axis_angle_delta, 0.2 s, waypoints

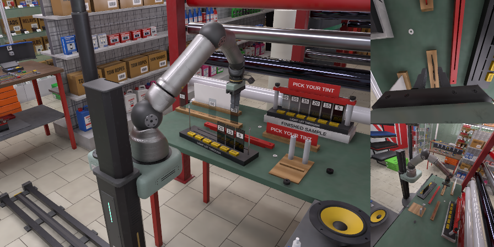R 610 -38 123, -1 0 -100, -100 1 1, 28. Base. Camera -654 -767 715, 69 58 -43, 63 -78 -4

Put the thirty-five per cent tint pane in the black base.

position: 0.0 0.1 -1.5; rotation: -0.17 -0.83 0.53 0.1
